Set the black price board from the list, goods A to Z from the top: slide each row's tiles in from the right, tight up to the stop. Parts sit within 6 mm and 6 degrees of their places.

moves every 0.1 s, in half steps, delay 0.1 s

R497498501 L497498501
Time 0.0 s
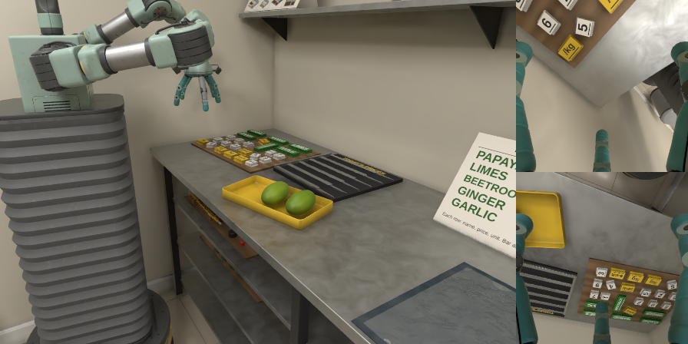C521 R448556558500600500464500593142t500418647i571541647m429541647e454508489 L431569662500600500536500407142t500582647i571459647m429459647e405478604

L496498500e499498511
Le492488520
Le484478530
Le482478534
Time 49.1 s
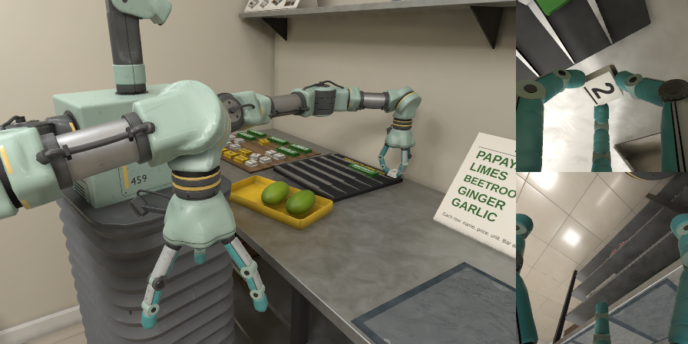C521 R479584357500600500573500568142t500418647i571541647m429541647e417536325 L614615549500600500583500555037t500524646i524486646m477486646e543551542

L489530510
L488518511
L484506518500500500500
L477500525
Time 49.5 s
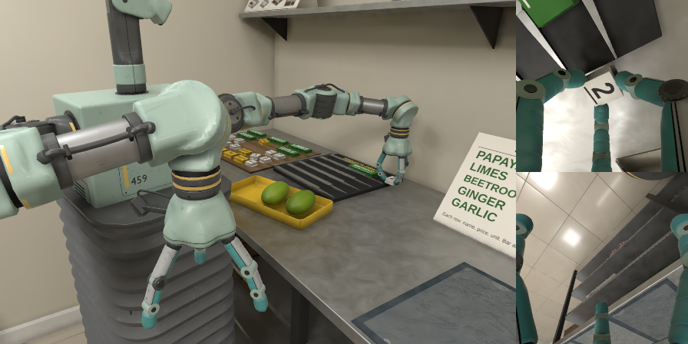C521 R479584357500600500573500568142t500418647i571541647m429541647e417536325 L613622552500600500583500555037t500524646i524486646m477486646e543552542

L473496530
L474496529
L482496521
Lt500498499
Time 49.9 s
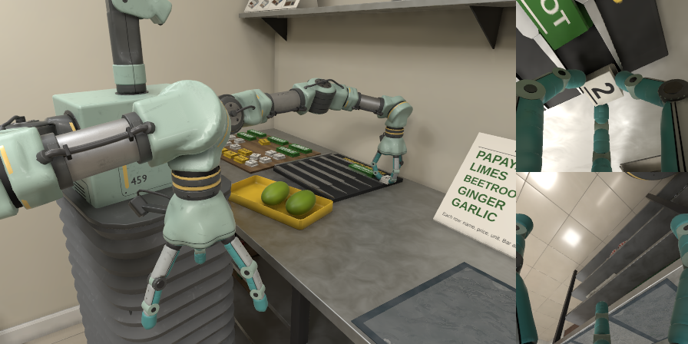C521 R479584357500600500573500568142t500418647i571541647m429541647e417536325 L610622557500600500583500555037t500524646i524486646m477486646e541547544

hold
hold
L494496498i490502497m510502497
L495494497503502499500t500499500i497501499m504501499
Lt500501500i501500500m499500500
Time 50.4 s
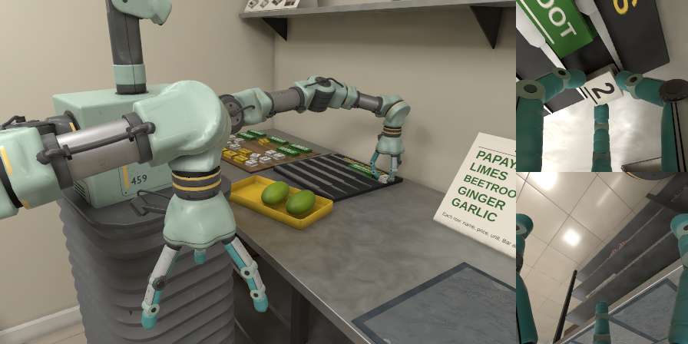C521 R479584357500600500573500568142t500418647i571541647m429541647e417536325 L609622557500600500583500555037t500525646i524485646m477486646e541547544

L495492497507500500500t500502500i502499500m498499500
L495488492518500502500t500504500i502498500m497498500
L496484488532500502500t500505500i503498500m497498500e503484495
L497482482543500504500t500507500i505497500m496497500e505490489
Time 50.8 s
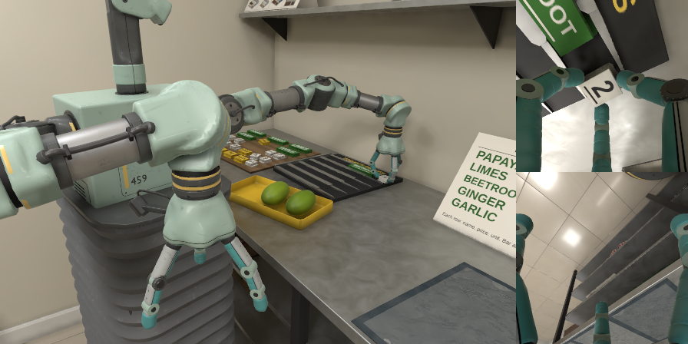C521 R479584357500600500573500568142t500418647i571541647m429541647e417536325 L609621557499600507584497555043t500528646i526484646m474484647e541545544

L503482481544500502500t500506501i503499500m497498500
L514486485533502500500
Re504502500 L516494501517500499500i501500500m499500500e511578490
L509500520t500501500m499500500e507574493
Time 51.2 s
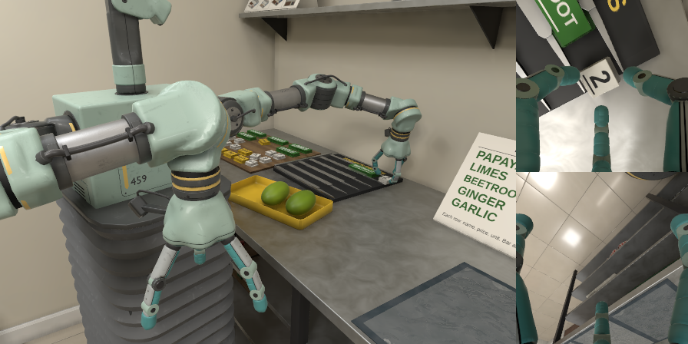C521 R479584357500600500574500568142t500418647i571541647m429541647e417536325 L612619554498595530584485552053t500534647i530483646m471482647e543550542

L499504531e504548498
Re504504500 L489502536e499488502
Re504504500 L481498533e498448503
L473494535e495426504
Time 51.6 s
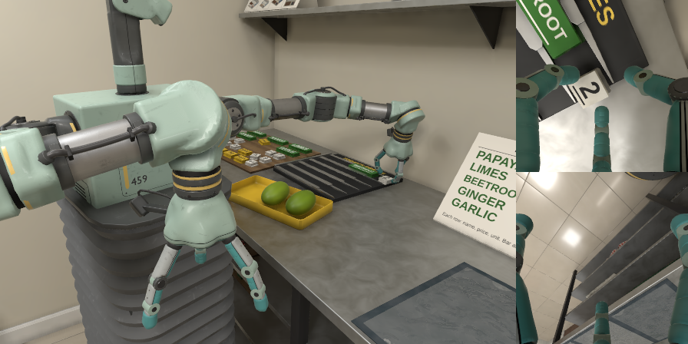C521 R480584357500600500573500568142t500418647i571541647m429541647e417537325 L613620559498595531584485552054t500535647i530482646m470482647e543551542

L466494538
L463494547
L461496553
L462496556
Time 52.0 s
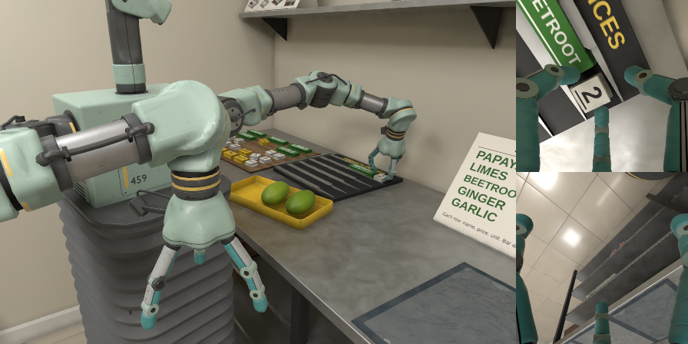C521 R479584357500600500574500568142t500418647i571541647m429541647e417537325 L608620566498595531584485552054t500535647i530482646m470482647e541540544

L466498545
L475496532
L488492511
L498484496
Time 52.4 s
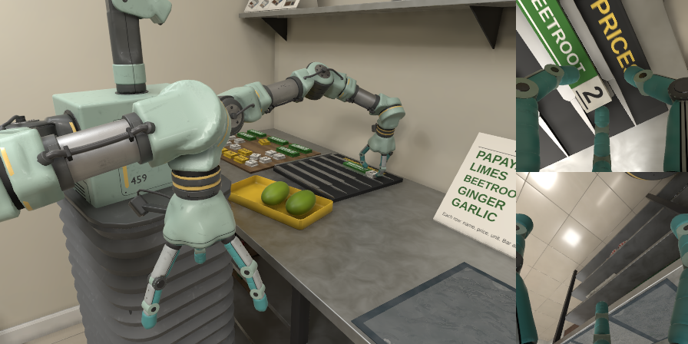C521 R479584357500600500573500568142t500418647i571541647m429541647e417537325 L603620574498595531584485552054t500535647i530482646m470482647e539537545

L498468492490504501500
L492448495480512501500
L476424501470534507500
L457406501466560509500
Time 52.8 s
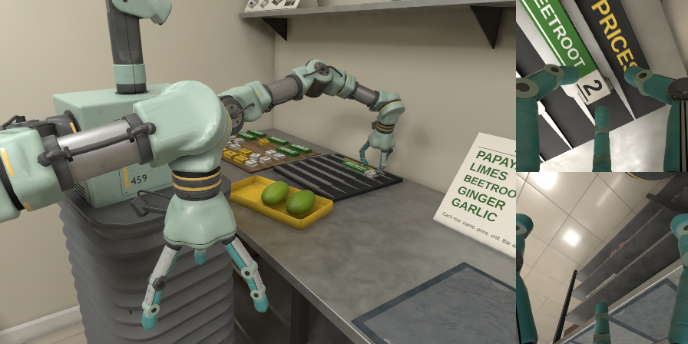C521 R480584357500600500573500568142t500418647i571541647m429541647e417537325 L603614573499597524586489550054t500535647i530482646m470482647e537532547

L433400500466580509500
L417404497471588508500
L403416495480592506500
L397426494487592506500e402434537
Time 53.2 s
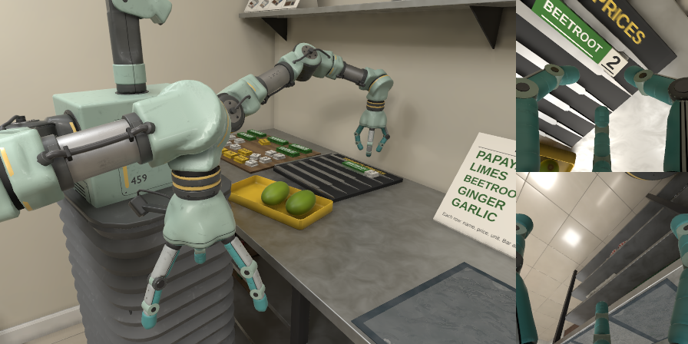C521 R479584357500600500573500568142t500418647i571541647m429541647e417537325 L594600572500600507599499514054t500535647i530482646m470482647e528522551

L404440493491580504500e411446531
L422456495496562502500e428462523
L452474498497538501500e459476509
Le485492502
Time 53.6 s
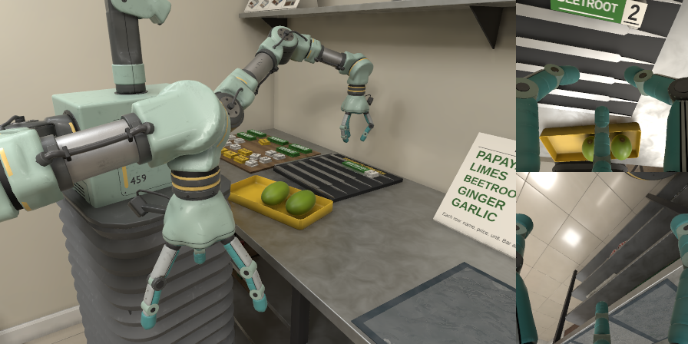C521 R479584357500600500574500568142t500418647i571541647m429541647e418537325 L578589571500600500594500465054t500535647i530482646m470482647e511511557

hold
L498498499
hold
hold
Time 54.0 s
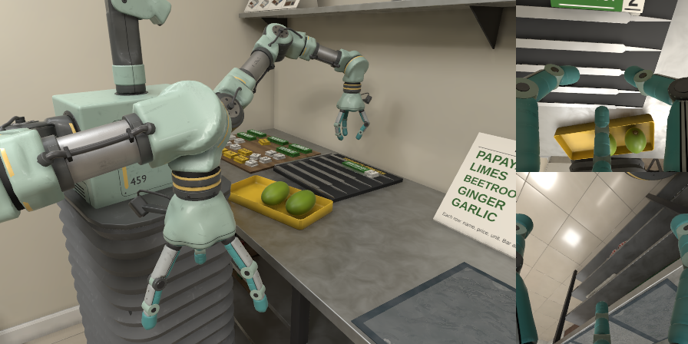C521 R480584357500600500573500568142t500418647i571541647m429541647e418537325 L576588571500600500591500458054t500535647i530482646m470482647e508510558

B496500509
B488500525
B479499544
B473498558
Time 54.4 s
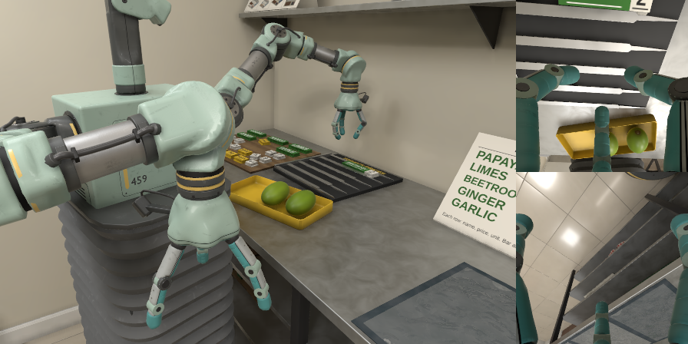C521 R482585360500600501571500571142t500418647i571541647m429541647e422537328 L569588578500600500592501461054t500535647i530482646m470482647e499510565

B469498566
B469498567
B472499559
B479499545
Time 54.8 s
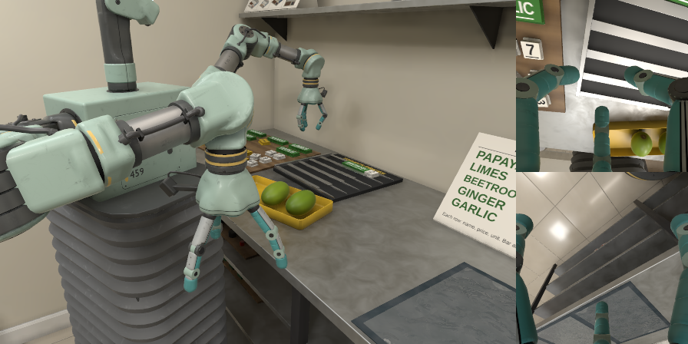C521 R488584381500600500557500582142t500418647i571541647m429541647e436537337 L536588611500600499598499478054t500535647i530482646m470482647e470509585

B489500525
hold
L503498495501500502500
hold
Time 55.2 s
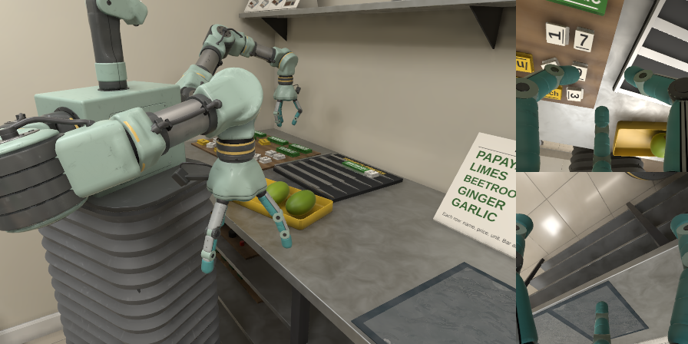C521 R490584388500600500552500586142t500418647i571541647m429541647e440537340 L523588620500600500599500485054t500535647i530482646m470482647e463509589

hold
hold
hold
hold
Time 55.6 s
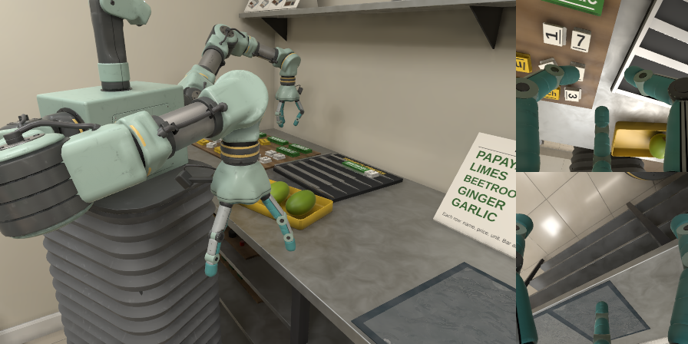C521 R490584388500600500552500586142t500418647i571541647m429541647e440537340 L524588620500600500599500485054t500535647i530482646m470482647e463509589

hold
hold
hold
hold
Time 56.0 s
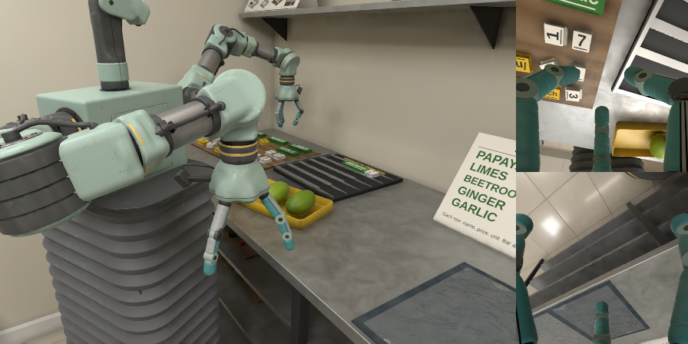C521 R490584387500600500552500585142t500418647i571541647m429541647e440537340 L524588619500600500599500484054t500535647i530482646m470482647e463509588

L494500502500504500500t500499500m501501500
L485518519500524500500t500497499i497502499m504502499
L474542537500552500500t500494498i492504498m508505497
L466582549500584500500t500500501i499500500m500499500
